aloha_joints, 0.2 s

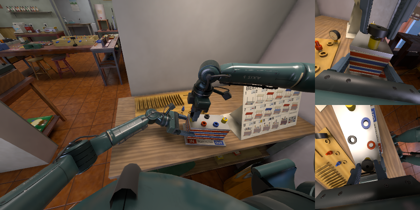R joints 106 61 -106 118 -85 84 164, 397 -252 146, 0 0 -100, -95 31 0, 37. L joints 53 -3 -76 62 -58 45 -80, 397 -251 59, -27 -92 -29, -96 28 0, 88. Torso joints 418. Base. Camera 111 -18 503, 73 -16 -67, -21 -98 0
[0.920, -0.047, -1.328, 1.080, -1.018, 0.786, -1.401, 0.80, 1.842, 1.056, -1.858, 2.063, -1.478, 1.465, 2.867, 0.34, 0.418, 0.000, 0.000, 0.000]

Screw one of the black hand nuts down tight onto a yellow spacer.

[0.922, -0.045, -1.329, 1.083, -1.017, 0.786, -1.399, 0.72, 1.829, 1.058, -1.849, 2.065, -1.486, 1.465, 2.669, 0.41, 0.418, 0.000, 0.000, 0.000]
